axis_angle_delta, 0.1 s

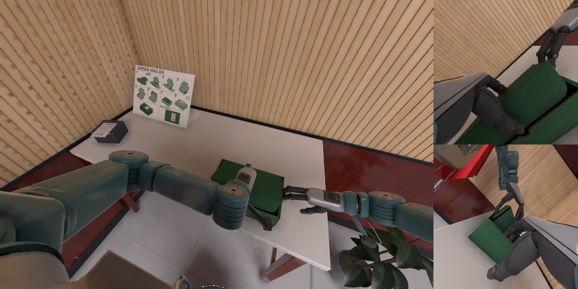R 471 -123 845, 7 50 -86, 0 87 50, 80, tips 15 -1 124, 21 94 125, 4 94 125. L 447 42 889, 28 -1 -96, -96 0 -28, 81, tips 15 0 125, 21 -95 127, 4 -96 125. Base. Head 22 44. Camera 144 30 1364, 67 27 -69, 37 -93 0

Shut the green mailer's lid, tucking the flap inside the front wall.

right position: 0.0 -0.2 -1.1; rotation: -0.98 0.18 -0.07 2.2; gripper: 6.5; thumb: 0.0 0.0 0.0; index: 0.1 -0.8 0.1; middle: 0.1 -0.7 0.0
left position: 0.1 0.0 -0.5; rotation: 0.07 1.00 -0.01 3.0; gripper: 6.5; thumb: 0.1 -0.4 0.1; index: 0.0 -0.1 -0.1; middle: 0.0 -0.1 0.0
base: 0.0 0.0 0.0
head: -0.1 0.0
